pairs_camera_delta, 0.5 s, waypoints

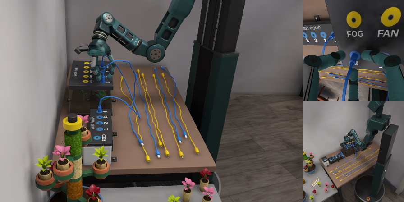R -214 -108 1438, 9 97 24, 45 -26 86, 37, tips 0 -27 152, 23 13 152, -24 14 152. Base. Camera 1529, 8 -89 -45

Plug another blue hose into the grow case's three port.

position x=-11 y=-89 z=-14 rotation rx=-2.6 ry=+0.6 rz=+0.9 grip=+26 thumb thumb_x=+0 thumb_y=-12 thumb_z=+0 index index_x=+11 index_y=+6 index_z=+0 middle middle_x=-12 middle_y=+7 middle_z=+0 | base forward=+0 left=+0 turn_left=+0.0
